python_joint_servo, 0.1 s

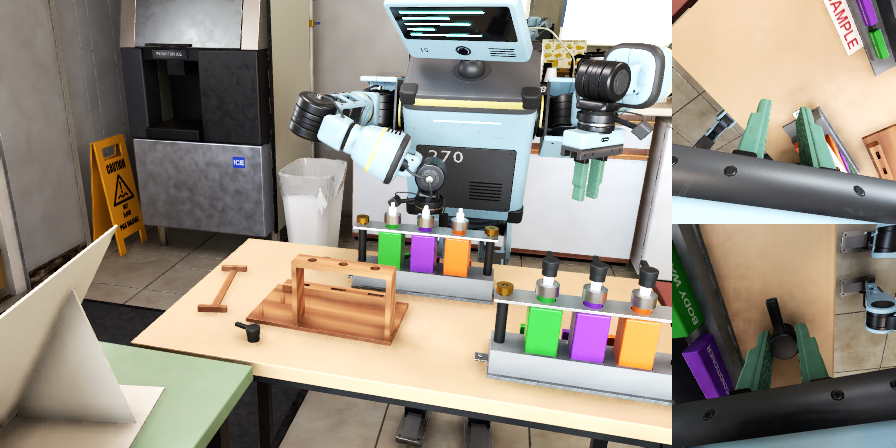R joints 125 21 -113 114 87 -68 -3, 405 -58 17, 0 0 -100, -100 -9 0, 24. L joints 152 37 -116 85 -64 88 84, 560 250 251, 0 0 -100, 68 -73 0, 27. Torso joints 384. Base. Camera 1718 81 576, -91 -25 -34, -27 96 0
right.servo_j([2.188, 0.362, -1.981, 1.991, 1.521, -1.190, -0.046])
right.gripper.move(0.024)
left.servo_j([2.645, 0.654, -2.021, 1.483, -1.119, 1.538, 1.470])
left.gripper.move(0.027)
torso.move(0.384)
base.move(0.000, 0.000, 0.000)

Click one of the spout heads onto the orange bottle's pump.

right.servo_j([2.192, 0.363, -1.977, 1.994, 1.526, -1.193, -0.047])
right.gripper.move(0.000)
